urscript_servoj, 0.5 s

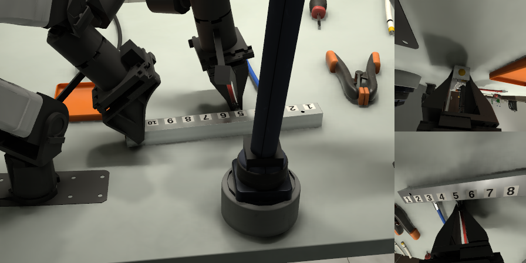R joints 60 35 83 71 97 53, 222 12 21, 3 -20 -98, -14 97 -20, 10. L joints 33 -45 160 38 62 -43, 165 166 17, 8 -62 -78, 99 12 1, 30. Camera -638 103 578, 82 -3 -58, -4 -100 -1
servoj([1.0549, 0.6087, 1.4429, 1.2470, 1.6973, 0.9224]) # right
rq_move(220) # right
servoj([0.5836, -0.7911, 2.7893, 0.6615, 1.0812, -0.7420]) # left
rq_move(153) # left

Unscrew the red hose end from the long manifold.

servoj([0.7971, 0.1992, 2.1508, 0.4346, 1.1362, 0.7378]) # right
rq_move(255) # right
servoj([0.5836, -0.7909, 2.7894, 0.6610, 1.0813, -0.7401]) # left
rq_move(187) # left
